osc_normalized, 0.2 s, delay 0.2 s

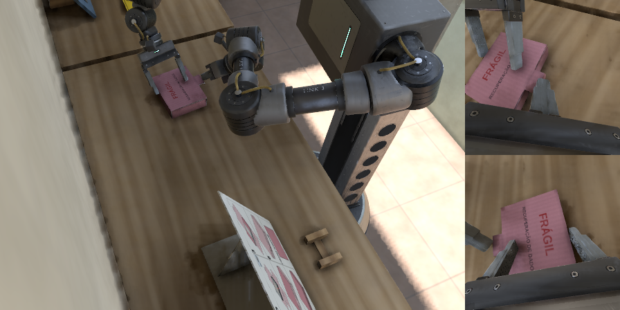R 523 -191 47, -21 62 -76, 98 18 -13, 89. L 409 -189 50, 50 -48 -72, -85 -41 -32, 0. Base. Camera 690 766 1062, -22 -52 -82, -95 32 4

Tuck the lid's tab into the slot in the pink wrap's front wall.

[0.000, 0.000, 0.000, 0.000, 0.000, 0.000, -0.61, 0.022, 0.006, -0.026, 0.000, 0.000, 0.000, 1.00, 0.000, 0.000, 0.000]
